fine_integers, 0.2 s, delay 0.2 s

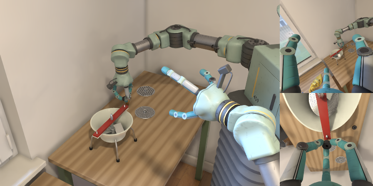R 543 -430 215, -5 -1 -100, 23 -97 0, 20, tips 0 -17 146, 16 10 146, -16 9 146. L 431 100 607, 43 -90 -7, -88 -44 17, 142, tips 0 82 147, 71 -41 147, -71 -41 147. Base. Camera 642 762 1050, -12 -82 -56, -99 15 -1
54317,-42961,21523,31177,3712,-781,2030,0,-1705,14642,1629,996,14644,-1605,881,14647,43080,9988,60727,16373,-8437,13680,14210,0,8201,14656,7110,-4104,14652,-7111,-4103,14652,0,0,0

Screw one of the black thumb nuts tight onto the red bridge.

54462,-42542,20441,31229,3723,-619,590,0,-370,14016,-132,-87,13613,228,-158,13564,43083,9984,60725,16362,-8438,13693,14210,0,8202,14656,7111,-4104,14652,-7111,-4103,14652,5,22,1
